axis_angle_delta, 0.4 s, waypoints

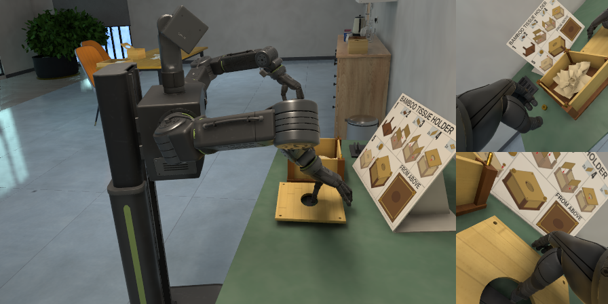R 486 -113 26, 4 -1 -100, 98 -21 4, 81, tips 13 -9 103, 18 87 105, 3 89 105, -11 89 102, -23 85 87. L 448 309 205, 0 -1 -100, -92 39 0, 20, tips 12 -23 104, 18 -55 106, 3 -56 106, -11 -56 102, -23 -58 92. Base. Camera 191 -1106 592, 0 93 -37, 100 -3 -6

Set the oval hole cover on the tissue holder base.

right position: 0.0 0.0 0.0; gripper: 6.7; thumb: 0.0 1.1 0.1; index: 0.0 -0.4 0.1; middle: 0.0 -0.9 0.0; ring: 0.0 -0.9 0.0; little: 0.0 -1.0 0.4
left rotation: 0.92 0.40 -0.03 0.1; thumb: 0.0 0.0 0.1; index: 0.0 0.0 0.0; middle: 0.0 0.0 0.0; little: 0.0 0.0 0.0
base: 0.0 0.0 0.0
